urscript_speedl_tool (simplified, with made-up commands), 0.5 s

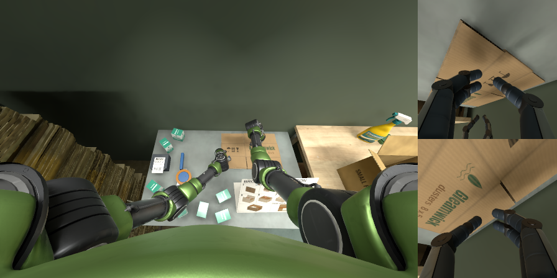R 345 915 530, 9 93 36, -80 -15 58, 17, tips 0 -18 145, 12 16 146, -12 16 146. L 128 948 403, 41 86 30, -52 -5 85, 18, tips 0 18 146, 12 -17 146, -12 -17 147. Base. Head 0 60. Camera 1025, 0 87 50, 100 0 0

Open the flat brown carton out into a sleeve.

right: speedl(in_tool([0.014, -0.054, 0.023, -0.09, -0.01, -0.39]), a=5)
right: rq_move(220)
right: set_thumb([0.000, 0.000, 0.000])
right: set_index([0.000, 0.000, 0.000])
right: set_middle([0.000, 0.000, 0.000])
left: speedl(in_tool([-0.011, -0.005, 0.012, 0.01, 0.10, 0.41]), a=5)
left: rq_move(218)
left: set_thumb([0.000, 0.000, 0.000])
left: set_index([0.000, 0.000, 0.000])
left: set_middle([0.000, 0.000, 0.000])
set_base([0.000, 0.000, 0.000])
set_head([0.00, 0.00])
